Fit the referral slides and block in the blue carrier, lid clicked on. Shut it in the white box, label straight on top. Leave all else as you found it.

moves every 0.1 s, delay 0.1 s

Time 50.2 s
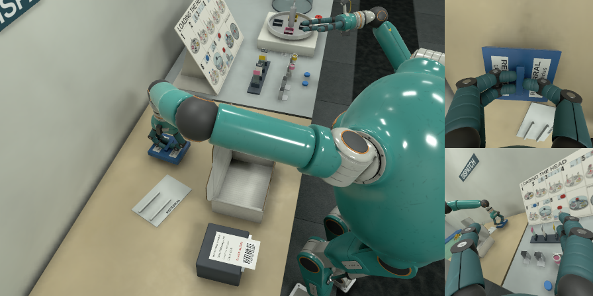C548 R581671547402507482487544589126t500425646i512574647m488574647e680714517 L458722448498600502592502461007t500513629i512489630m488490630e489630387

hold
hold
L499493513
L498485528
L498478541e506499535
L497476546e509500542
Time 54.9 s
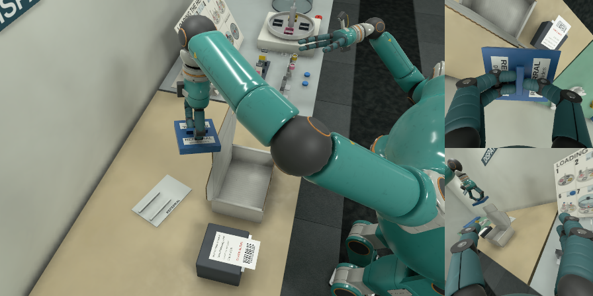C548 R576671516408507462468544584126t500425646i512574647m488574647e680714508 L489652397495599484515485402007t500513629i512489630m488490630e532605346

L546506492499527494500e506499472
L545511495499528494500e504502477
L544514498500528494500e502503482
L538519500500528494500e500505487
L531522502500527494500e498506491
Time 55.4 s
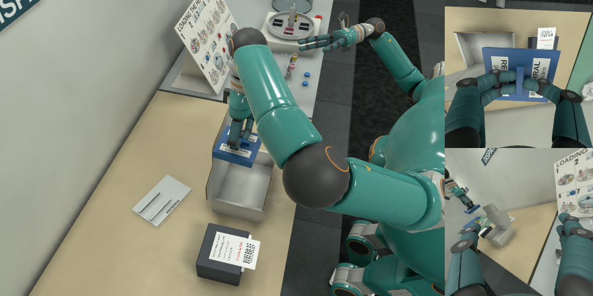C548 R577671516408507462468544584126t500425646i512574647m488574647e680714508 L514657393496599485463485408007t500513628i512489631m488490630e535605331

L525527504501527494500e495509495
L520528506502527495500e495509497
L516531507502527496500
L512532509502527496500
L506533511502528496500
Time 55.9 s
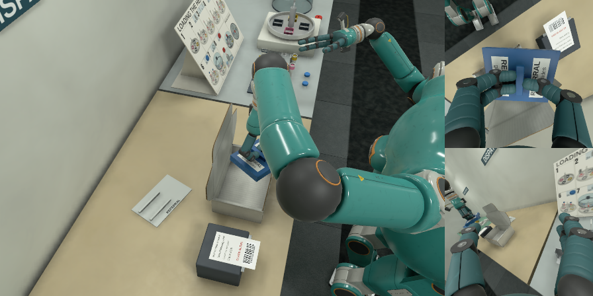C548 R577671516408507462468544584126t500425646i512574647m488574647e680714508 L525672396498599488422491438007t500513628i512489631m488490630e533609328

L501535513503529497500
L496535516503530498500e490513511
L492534518503529498500e490513513
L490532519503528498500e489515515
L489531520504527499500e489517514
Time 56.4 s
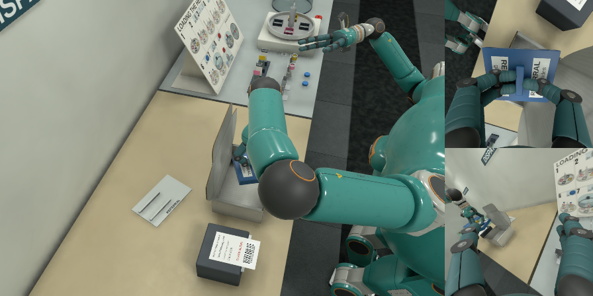C548 R577671516408507462468544584126t500425646i512574647m488574647e680714508 L524691404499600494401498487007t500513629i512489631m488490630e528617334

L490527518504524499500e491516513
L492524515503520499500e493513512
L494522511502515500500
L495520508502511501500
L498514503
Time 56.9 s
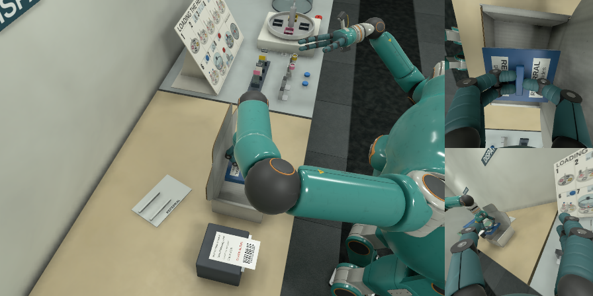C548 R577671516408507462468544584126t500425646i512574647m488574647e680714508 L520705412500600499403500524007t500513629i512489631m488490630e523624341

hold
L500499500500500500500
hold
hold
hold
L502510503497500499500t500487491i500510495m500511493
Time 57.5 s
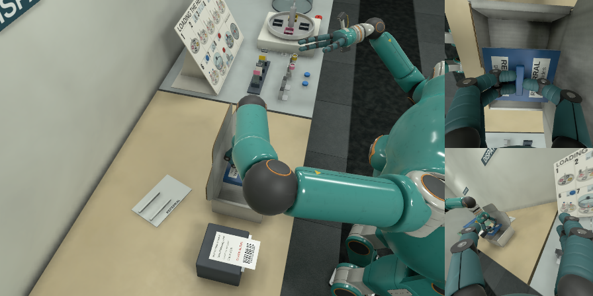C548 R577671516408507462468544584126t500425646i512574647m488574647e680714508 L519707413500600500404500527007t500513629i512489631m488490630e522627341

L502522505495501499500t500485490i500511494m500512493
L501530504496501499500t500484489i500512494m500513492
L500532502498500500500
L500528500e497510509
L500521500
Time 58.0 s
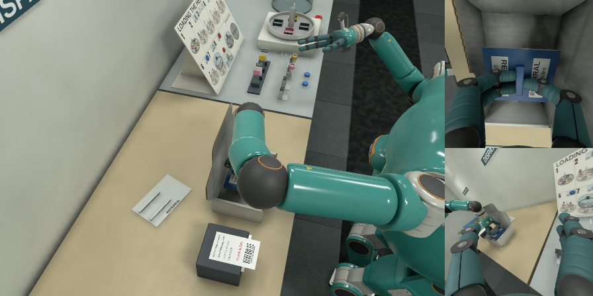C548 R576671516408507462468544584126t500425646i512574647m488574647e680714508 L520718414501600494404503528006t500513629i512490631m488490630e520632348

L500514500
L500510499
L500505500
Lt500488492i500509495m500510494
Lt500496498i500503499m500504499
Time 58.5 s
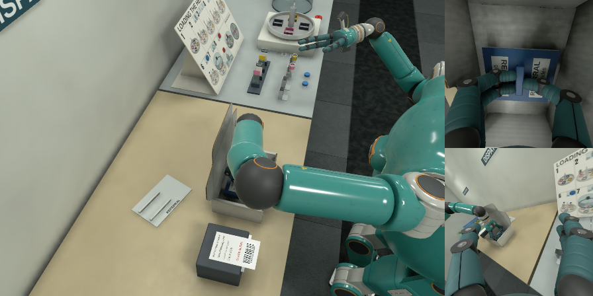C548 R576671516408507462468544584126t500425646i512574647m488574647e680714508 L520726414501600494404502527006t500513629i512490631m488490630e519635350

Lt500501500i500499500m500499500
Lt500502500i500498500m500498500
Lt500503500i500497500m500497500
Lt500504500i500496500m500496500
Lt500505500i500494500m500494500
Lt500502500m500496500
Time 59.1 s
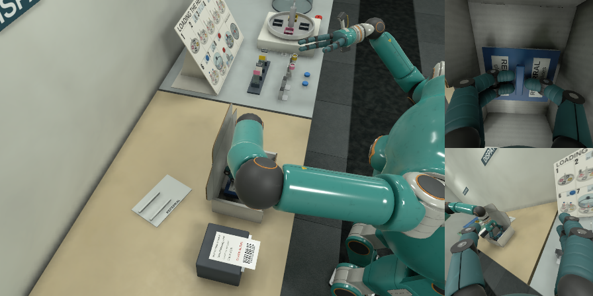C548 R577671516408507462468544584126t500425646i512574647m488574647e680714508 L520726414501600494404502527015t500518629i512485631m488486631e519635350

hold
Lm500499500
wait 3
Rt500508500i500492500m500492500 L500495500
Rt500512500i500488500m500488500 L500487500
Rt500511500i500489500m500489500 L500475500
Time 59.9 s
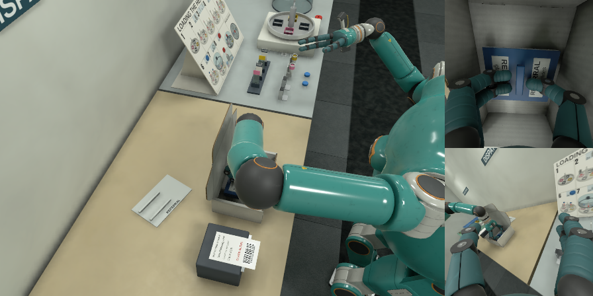C548 R576671516408507462468544584126t500427646i512571647m488571647e680714508 L520725414501600494404502527020t500519629i512481631m488482631e519635350

Rt500508499i500490499m500490499 L501467499
Rt500507500i500489500m500489500 L507465498e506480492
Rt500506500i500489500m500489500 L513468496
Rt500506500i500488500m500488500 L518472494
Rt500507500i500489500m500489500 L521477493
